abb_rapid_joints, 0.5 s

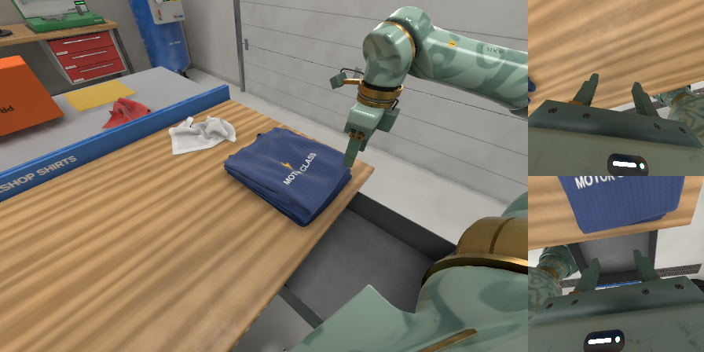R joints 138 87 -117 124 -125 125 -27, 355 -405 1033, -2 0 -100, 34 -94 -1, 59. L joints 140 87 -117 126 -123 124 -23, 358 392 1041, 1 0 -100, -34 -94 -1, 60. Torso joints 296. Base. Head -31 46. Camera 152 -44 1333, 59 -36 -72, -52 -85 0
T_ROB_R: MoveAbsJ [138.4,87.3,-116.7,124.2,-124.6,125.2,-26.6], vmax, fine, tool0;
T_ROB_R: g_MoveTo 59.5;
T_ROB_L: MoveAbsJ [139.6,86.6,-116.6,125.8,-123.3,123.5,-23.3], vmax, fine, tool0;
T_ROB_L: g_MoveTo 59.9;
Set_torso [295.9];
Set_base [0.0,0.0,0.0];
Set_head [-31.5,45.8];

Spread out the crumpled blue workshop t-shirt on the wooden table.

T_ROB_R: MoveAbsJ [138.4,87.3,-116.7,124.3,-124.6,125.2,-26.7], vmax, fine, tool0;
Set_base [-41.1,95.1,4.4];
Set_head [-31.4,45.8];
